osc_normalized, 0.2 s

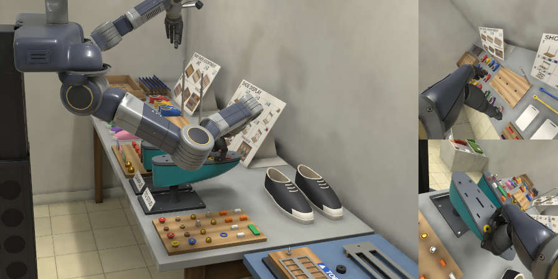R 498 -42 149, -2 3 -100, -43 90 4, 10, tips 17 29 107, 18 63 108, 7 44 67, -10 40 60, -22 41 55. L 539 559 429, -1 0 -100, -34 -94 0, 96, tips 15 12 123, 21 -106 124, 4 -106 125, -13 -107 122, -28 -104 102. Base. Camera -43 -1451 753, 33 88 -33, 94 -33 6

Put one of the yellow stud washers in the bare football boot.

[0.000, 0.000, 0.000, 0.000, 0.000, 0.000, 0.67, 0.000, -0.023, 0.005, 0.001, 0.023, 0.000, 0.000, 0.000, 0.000, 0.000, 0.000, 0.000, 0.000, 0.000, 0.000, 0.000, 0.000, 0.000, 0.000, 0.000, 0.000, -1.00, 0.000, 0.000, 0.000, 0.000, 0.000, 0.000, 0.000, 0.000, 0.000, 0.000, 0.000, 0.000, 0.000, 0.000, 0.000, 0.000, 0.000, 0.000]
